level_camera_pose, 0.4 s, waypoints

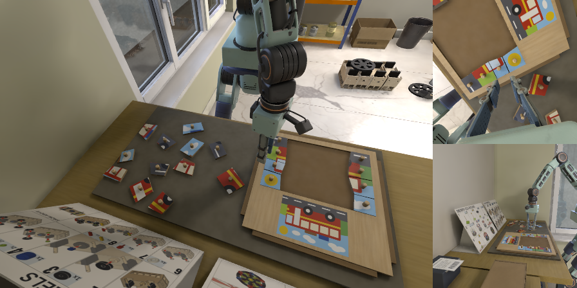R 108 491 347, 0 100 -1, -54 -1 -84, 31. Base. Camera 576, -6 78 62, 100 7 0
R527623337500600499446499416031 B500500500

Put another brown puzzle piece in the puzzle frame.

R495622348501600499414500448030
